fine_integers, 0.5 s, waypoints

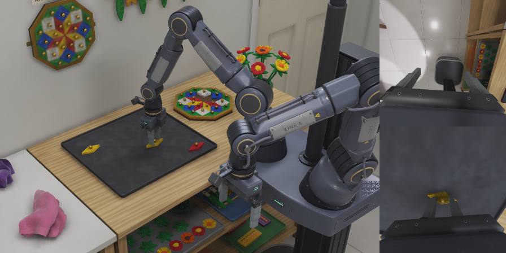R 237 -558 31, 0 0 -100, -91 -41 0, 31. L 422 140 280, 0 0 -100, 0 -100 0, 110. Base. Camera 1110 868 1189, -49 -67 -55, -81 59 0
23712,-55789,3107,-26341,17119,66,3098,42248,14039,27987,-31405,-2,29,11000,0,0,0

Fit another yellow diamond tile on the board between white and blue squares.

23748,-55774,3105,-26342,17113,92,799,42269,14042,27981,-31414,-2,15,11000,3,0,-1
